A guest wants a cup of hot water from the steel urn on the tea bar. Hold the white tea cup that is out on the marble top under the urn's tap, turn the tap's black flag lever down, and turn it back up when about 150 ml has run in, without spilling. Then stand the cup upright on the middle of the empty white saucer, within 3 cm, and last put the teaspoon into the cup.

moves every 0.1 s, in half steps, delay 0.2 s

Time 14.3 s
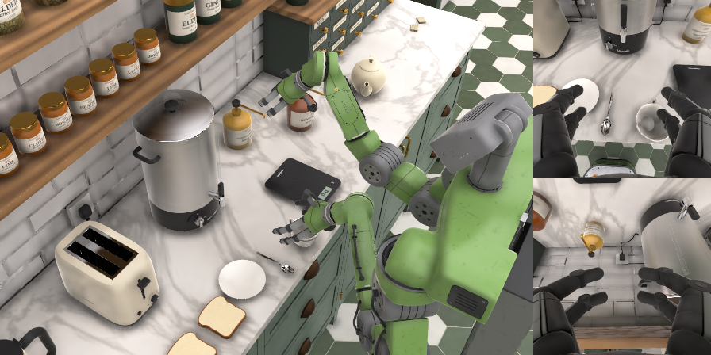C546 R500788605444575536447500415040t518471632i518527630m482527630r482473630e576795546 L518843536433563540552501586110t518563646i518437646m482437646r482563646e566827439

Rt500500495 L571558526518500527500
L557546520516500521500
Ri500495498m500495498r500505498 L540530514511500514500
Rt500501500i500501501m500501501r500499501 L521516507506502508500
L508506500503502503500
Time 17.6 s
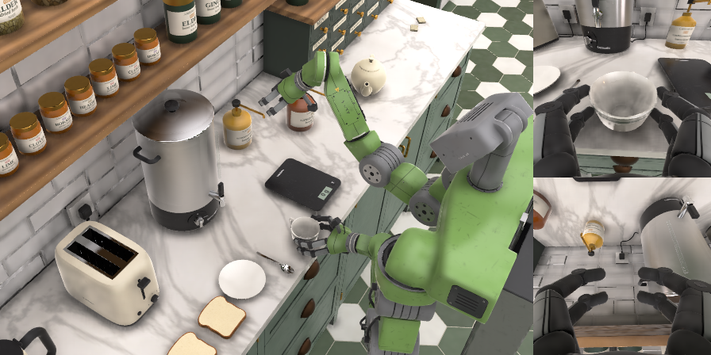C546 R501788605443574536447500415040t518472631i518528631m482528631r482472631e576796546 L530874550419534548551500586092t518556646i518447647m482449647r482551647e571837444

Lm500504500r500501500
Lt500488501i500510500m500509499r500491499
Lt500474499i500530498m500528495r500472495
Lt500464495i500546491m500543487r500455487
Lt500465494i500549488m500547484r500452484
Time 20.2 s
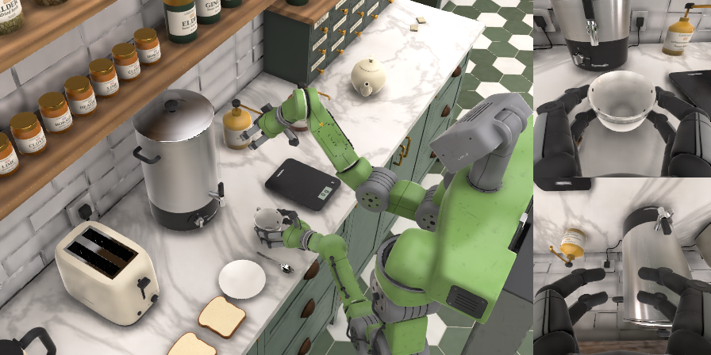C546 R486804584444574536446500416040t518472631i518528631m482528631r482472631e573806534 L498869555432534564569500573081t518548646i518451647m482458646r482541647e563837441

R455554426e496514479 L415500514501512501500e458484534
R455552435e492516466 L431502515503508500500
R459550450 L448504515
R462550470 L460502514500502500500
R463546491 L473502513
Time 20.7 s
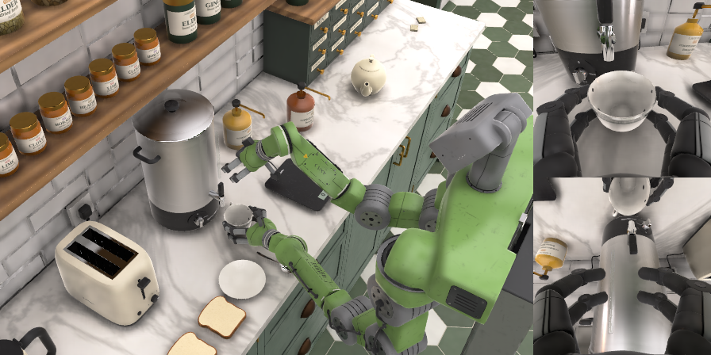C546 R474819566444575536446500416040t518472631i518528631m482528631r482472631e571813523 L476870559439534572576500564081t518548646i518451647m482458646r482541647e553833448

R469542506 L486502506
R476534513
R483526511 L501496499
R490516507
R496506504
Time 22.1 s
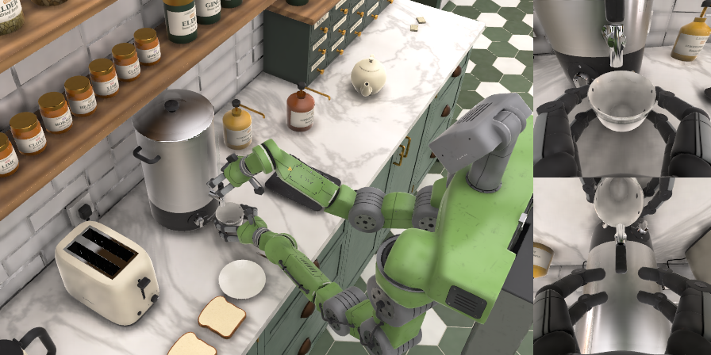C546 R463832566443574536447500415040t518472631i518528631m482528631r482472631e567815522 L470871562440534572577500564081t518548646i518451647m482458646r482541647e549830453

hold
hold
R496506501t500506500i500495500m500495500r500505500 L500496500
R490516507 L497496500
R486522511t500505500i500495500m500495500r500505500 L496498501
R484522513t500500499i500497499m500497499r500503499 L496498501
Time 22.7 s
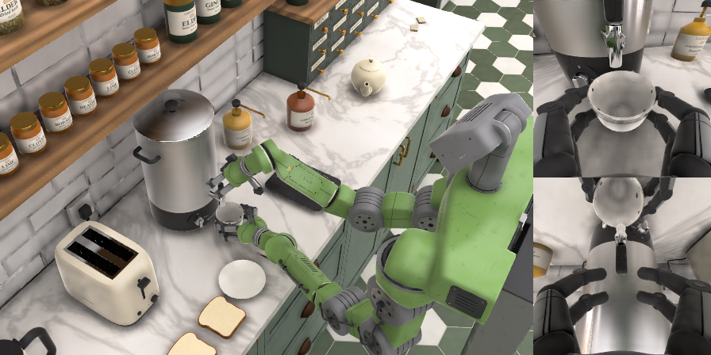C546 R462833567444574536447500415035t518475631i518526631m482526631r482474631e567815523 L470871562440534572577500564081t518548646i518451647m482458646r482541647e548830453

R489518508t500505497i500490496m500490496r500510496
Rt500501500i500499500m500499500r500501500
R501498499t500502499i500494498m500494498r500506498
Rt500499501i500500502m500500502r500500502
Rt500505501i500497502m500497502r500503502
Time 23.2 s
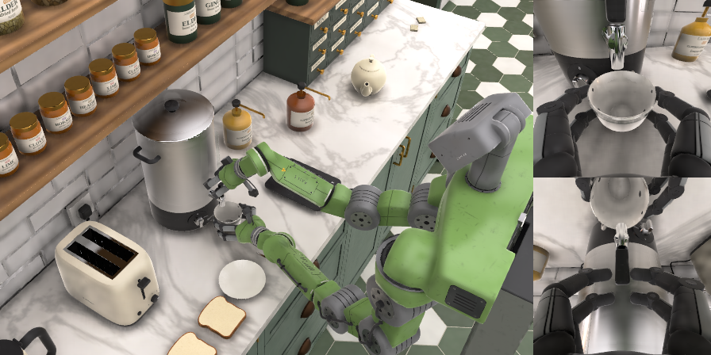C546 R459838569444574536447500415022t518480629i518519629m482519629r482481629e565814524 L469871563440534572577500564081t518548646i518451647m482458646r482541647e548829454

Rt500509501i500497502m500497502r500503502
Rt500505501i500496501m500496501r500504501
Rt500498500i500501500m500495500r500505500
Rt500502497i500492496m500494496r500506496
Rt500510493i500482489m500485490r500515490
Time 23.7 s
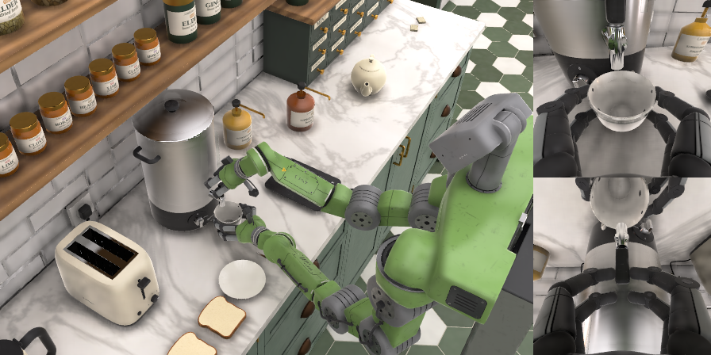C546 R459838569443574536447500415015t518485631i518516631m482514631r482486631e565814524 L469871563440534572577500564081t518548646i518451647m482458646r482541647e548829454

Rt500517489i500474482m500479483r500521483
Rm500483488r500517488
Rt500517491i500475484m500483490r500517490
Rt500516491i500476485m500485491r500515491
Rt500514492i500477486m500486492r500514492
Rt500512493i500479488m500489493r500511493
R503500497t500509495i500483491m500492496r500508496
R508500494t500508496i500485492m500494497r500506497
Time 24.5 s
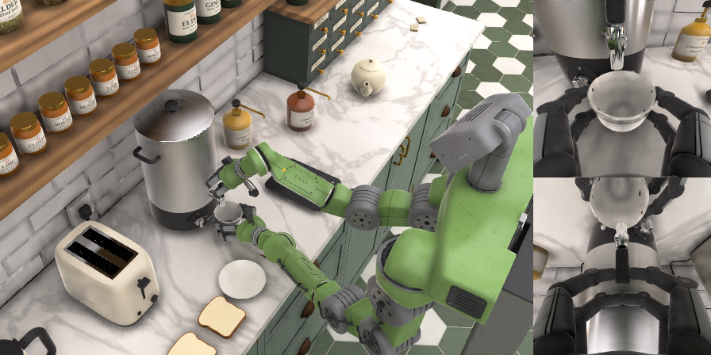C546 R459838569443574536447500415012t518487630i518515631m482506627r482494627e565814524 L469871563440534572577500564081t518548646i518451647m482458646r482541647e548829454

R514502492t500507496i500486493m500495497r500505497
R523506486501498499500i500487493m500496497r500504497
R527512485t500506497i500488494m500497498r500503498
R527516485
R523518486
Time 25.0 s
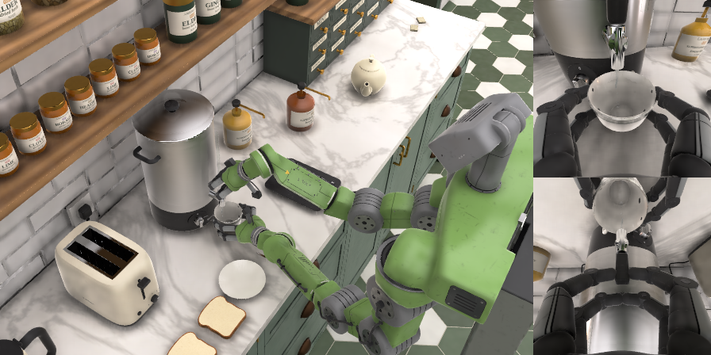C546 R462838567443574536447501415013t518486630i518515631m482506627r482494627e567816523 L469871563440534572577500564081t518548646i518451647m482458646r482541647e548829454

R517514492 L501498499
R511508494
hold
hold
hold
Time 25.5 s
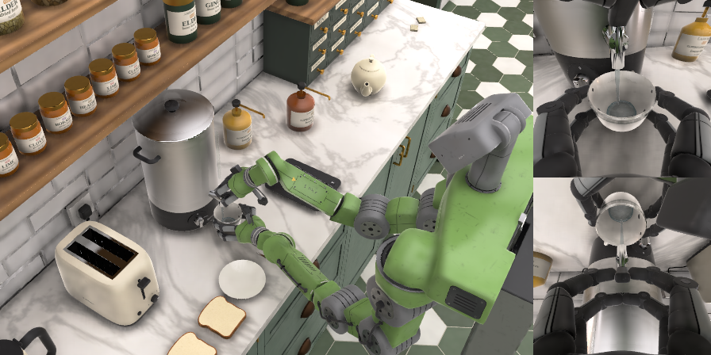C546 R466842565443574536447501415013t518486630i518515631m482506627r482494627e572820521 L469871562440534572577500564081t518548646i518451647m482458646r482541647e548829454

hold
hold
hold
hold
hold
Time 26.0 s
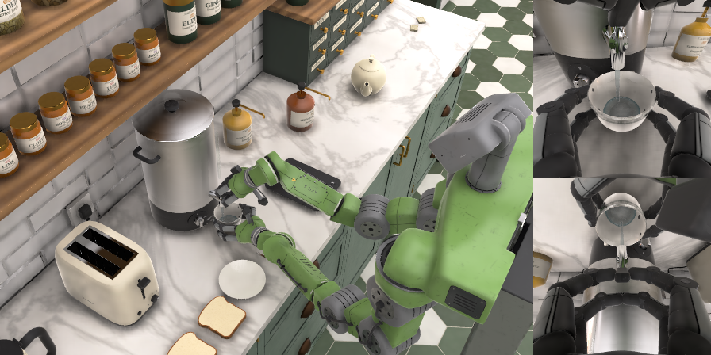C546 R466842565443574536447501415013t518486630i518515631m482506627r482494627e572820521 L469871562440534572577500564081t518548646i518451647m482458646r482541647e548829454

hold
hold
hold
hold
hold
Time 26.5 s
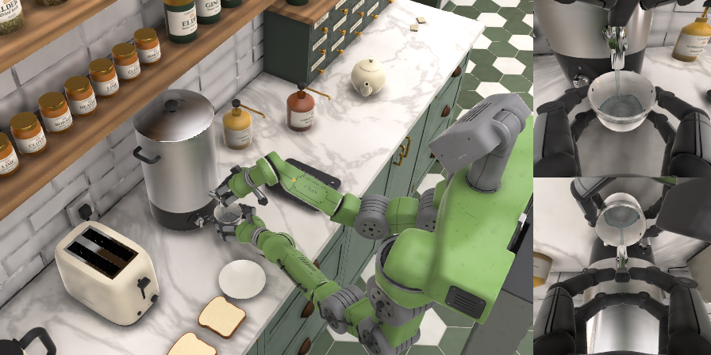C546 R466842565443574536447501415013t518486630i518515631m482506627r482494627e572820521 L469871562440534572577500564081t518548646i518451647m482458646r482541647e548829454

hold
hold
hold
hold
hold
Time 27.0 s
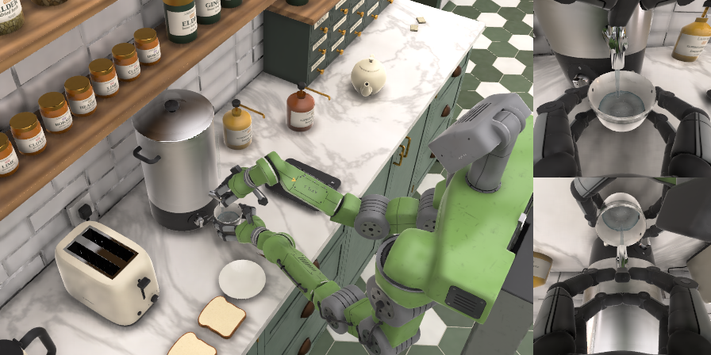C546 R466842565443574536447501415013t518486630i518515631m482506627r482494627e572820521 L469871562440534572577500564081t518548646i518451647m482458646r482541647e548829454

hold
hold
hold
hold
hold
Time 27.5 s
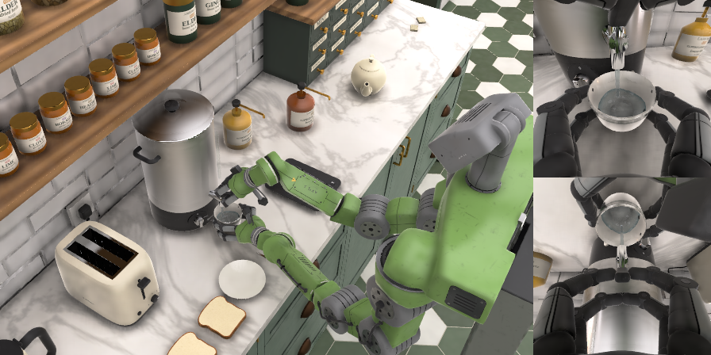C546 R466842565443574536447501415013t518486630i518515631m482506627r482494627e572820521 L469871562440534572577500564081t518548646i518451647m482458646r482541647e548829454

hold
hold
hold
hold
hold
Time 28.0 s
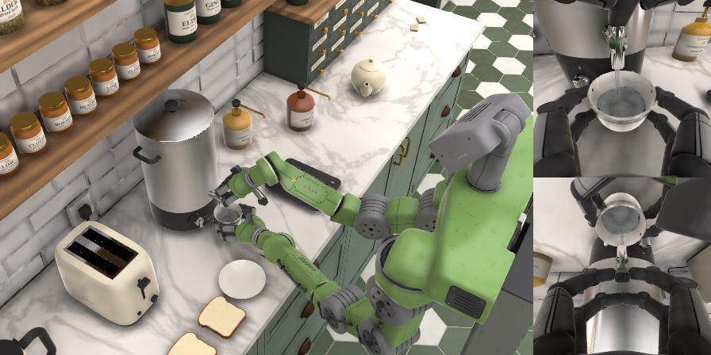C546 R466842565443574536447501415013t518486630i518515631m482506627r482494627e572820521 L469871562440534572577500564081t518548646i518451647m482458646r482541647e548829454

hold
hold
hold
hold
hold
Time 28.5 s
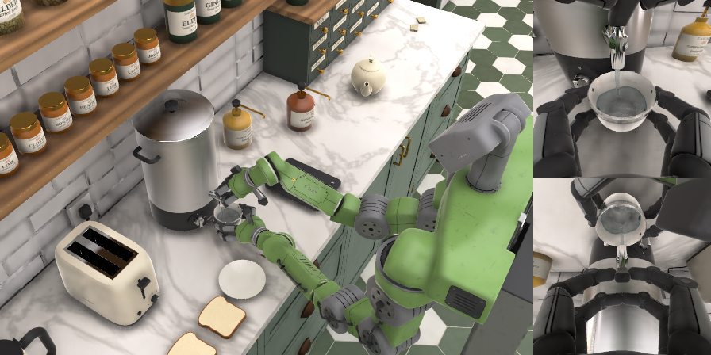C546 R466842565443574536447501415013t518486630i518515631m482506627r482494627e572820521 L469871562440534572577500564081t518548646i518451647m482458646r482541647e548829454

hold
hold
hold
hold
hold
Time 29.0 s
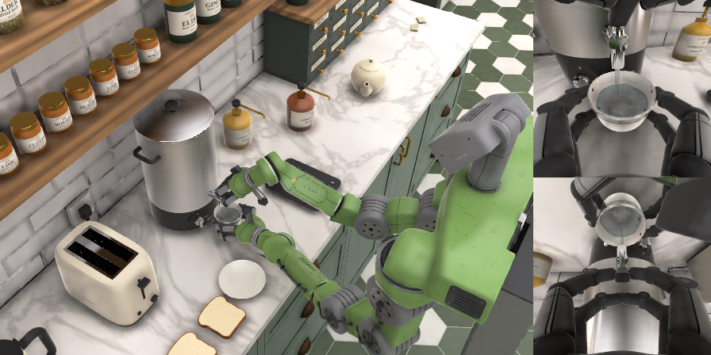C546 R466842565443574536447501415013t518486630i518515631m482506627r482494627e572820521 L469871562440534572577500564081t518548646i518451647m482458646r482541647e548829454

hold
hold
R501492501
R497486506499500501500
R490478510
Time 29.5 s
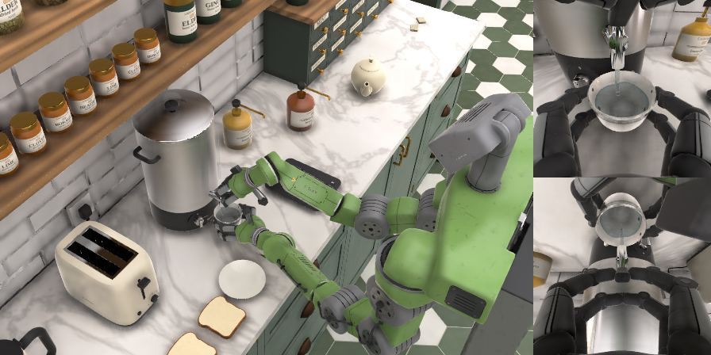C546 R466842565444574536447501415013t518486630i518515631m482506627r482494627e572820521 L469871562440534572577500564081t518548646i518451647m482458646r482541647e548829454

R483478514
R477480517
R476484518
R482490516
R490494510
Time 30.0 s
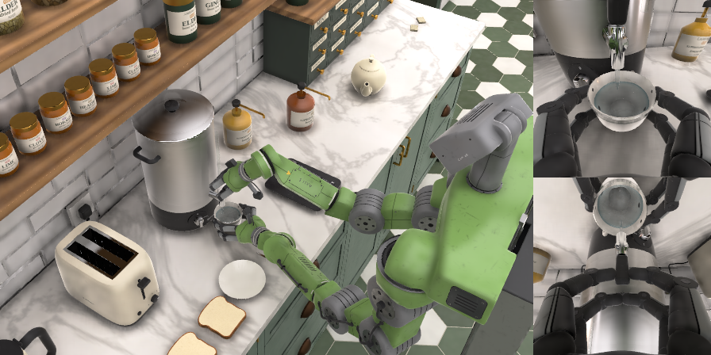C546 R462838568443575535447500415013t518486630i518515631m482506627r482494627e568817523 L469871562440534572577500564081t518548646i518451647m482458646r482541647e548829454

R496496504
L504496499
hold
hold
Rt500505497i500490495
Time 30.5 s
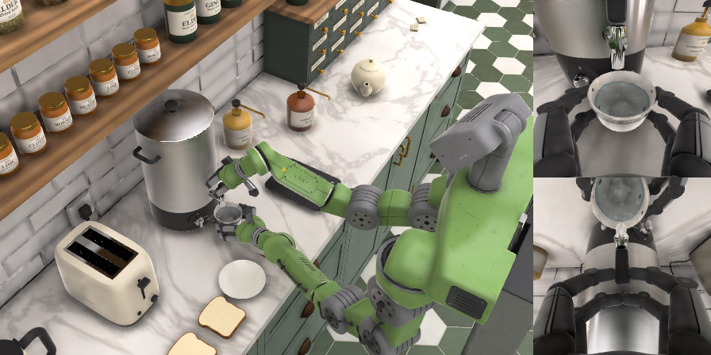C546 R459838569443575535447500415013t518486630i518515631m482506627r482494627e565814524 L469871562440534572577500564081t518548646i518451647m482458646r482541647e548829454

Rt500502499i500496498m500499499r500501499
Rt500499500i500501500m500501500r500499500
Rt500499500i500501500
Rt500498500i500501500m500502500r500498500
Rt500497500i500502500m500503500r500497500
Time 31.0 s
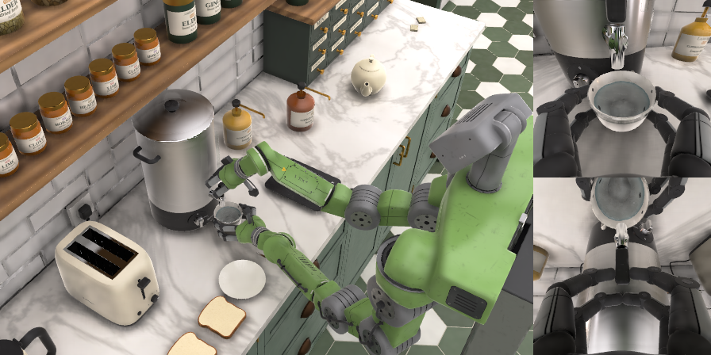C546 R459838570443574535447500415015t518485630i518517631m482507628r482493628e565814524 L469871562440534572577500564081t518548646i518451647m482458646r482541647e548829454

R503498500t500495500i500505500m500508501r500492501
Rt500493500i500509499m500513502r500487502
Ri500506499m500511502r500489502
Ri500502500m500508502r500492502
Ri500499500
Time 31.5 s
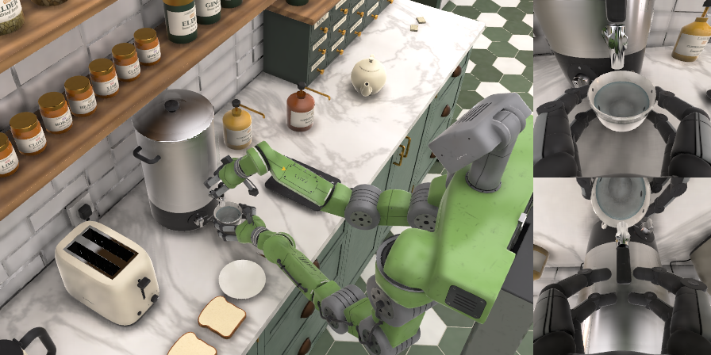C546 R459838570443574535447500415029t518478630i518523631m482517629r482483629e565814524 L469871563440534572577500564081t518548646i518451647m482458646r482541647e548829454

hold
Ri500499500
L508494494
L517492489
R504494496 L528492480
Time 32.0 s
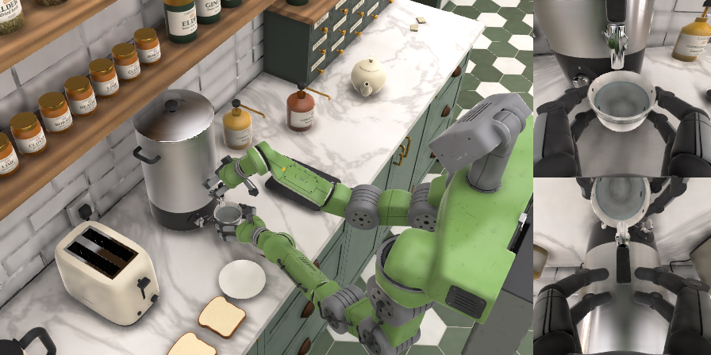C546 R459838570443574535447500415031t518476630i518523630m482523630r482478630e565814524 L469871562440534572577500564081t518548646i518451647m482458646r482541647e548830454

R506492494 L534490472
R513484490500502500500 L537486458500496500500
R523476486 L537486444500494500500
R534470477499500499500 L531490432501492501500
R544470468499502496500 L523492421501490501500
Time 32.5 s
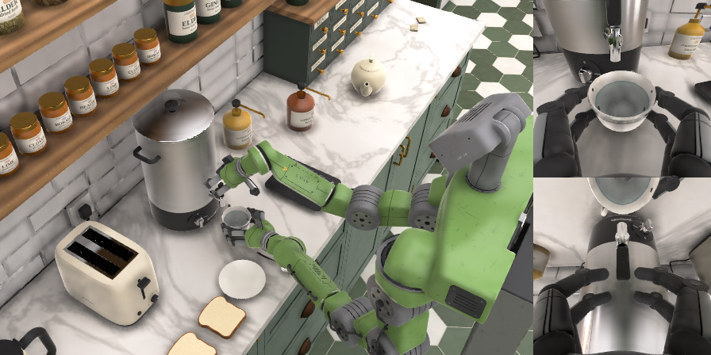C546 R461836569443574536447500415031t518477630i518523630m482523630r482477630e566814524 L477869555439535571576500565081t518548646i518451647m482458646r482541647e553832447

R555478456496504493500 L513494411500486500500t500466494i500548487m500547484r500454484
R565486449494504492500 L504496405500484500500t500465493
R569494445492504489500 L500496404501484501500
R572498442492506486500 L500498407501486501500
R572500439492506486500 L502500417500488500500
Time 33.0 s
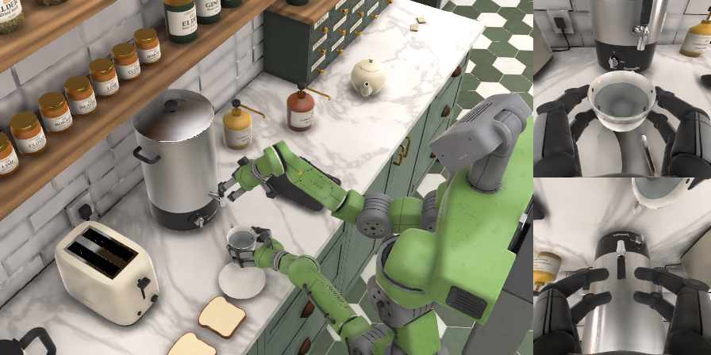C546 R474830559447578534445499417031t518477630i518523630m482523631r482477630e572817520 L481868533432535564568500573081t518548646i518451647m482458646r482541646e564834429

R572500442492506486500 L503502426499490501500i500547488m500546485r500455485
R569500445492506486500 L506504443t500466494i500546489m500545486
R562502449493504487500 L506504458501496501500r500456486
R548502461493504490500 L503500475501496501500t500467494
R537502472494502492500 L503500486
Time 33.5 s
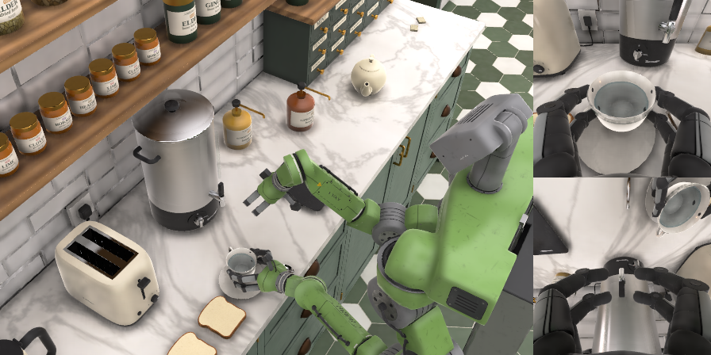C546 R493830544458585531441500419031t518477630i518523630m482523631r482477630e582820513 L482868514427535559563500578081t518548646i518451647m482458646r482541646e572834416

R521500484497502494500
R510500493
hold
hold
hold
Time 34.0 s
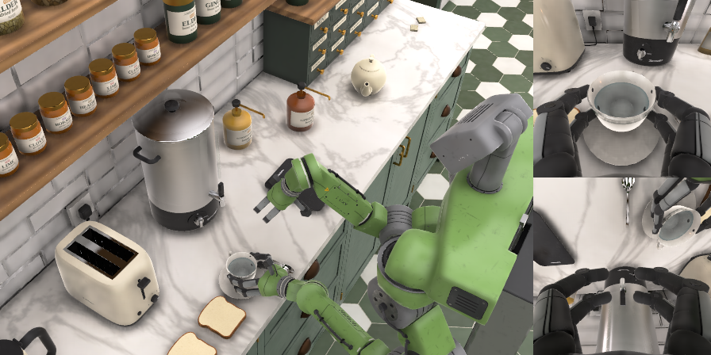C546 R499831539462588529439500421031t518477630i518523630m482523631r482477630e586820511 L482869511426534558562500579081t518548646i518451647m482458646r482541646e574834414

L504506499
L503512497
R503498500 L503516497
L501512499500502500500
L503506500
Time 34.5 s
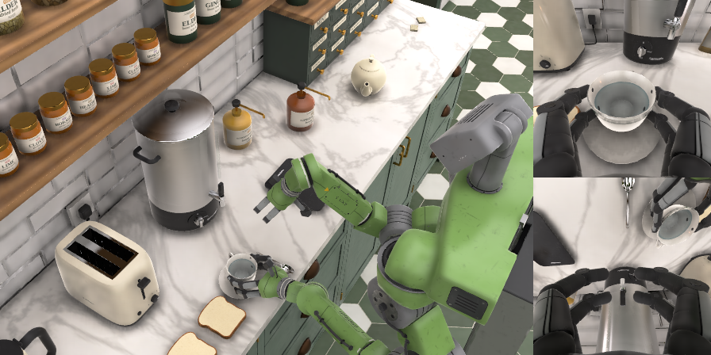C546 R499831539463588529439500421031t518477630i518523630m482523631r482477630e586820511 L482871511426534558561500579081t518548646i518451647m482458646r482541646e574834414

L503502500500500500500t500475497i500535494m500535492r500466492
Lt500491500i500512500m500512499r500488499
Lt500501500i500499500m500499500r500501500
Lt500501500m500499500r500501500
Lt500502500i500499500m500499500r500501500
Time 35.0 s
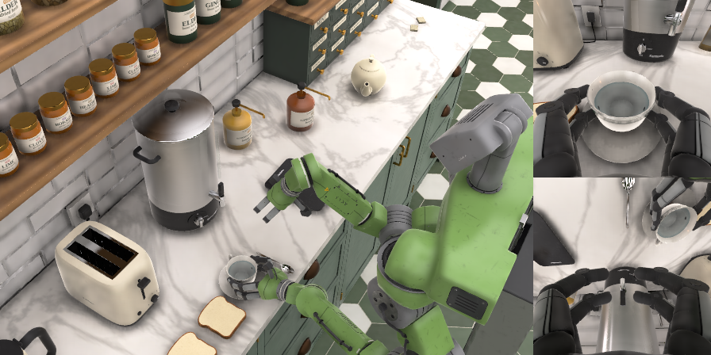C546 R499831539463588529439500421031t518477630i518523630m482523631r482477630e586819511 L482873511426534558562500579083t518549646i518450647m482457647r482542647e574835415

Lt500502500i500499500m500499500r500502500
Lt500505500i500495500m500494500r500507500
Lt500508500i500489500m500485500r500515500
Lt500505500i500492500m500488500r500512500
Li500497500m500494500
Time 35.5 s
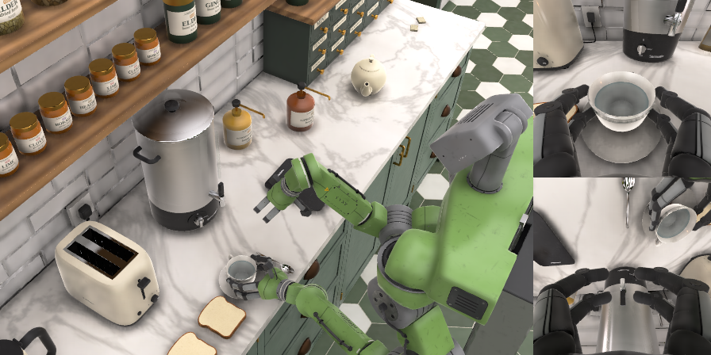C546 R499831539463588529439500421031t518477630i518523630m482523631r482477630e586819511 L482872511426534558562500579093t518554646i518445647m482452647r482547647e574835415

Li500502500
Lt500499500i500504500
hold
hold
Rt500503500i500497500m500497500r500503500 L500490500t500503501i500497500m500497500r500503500
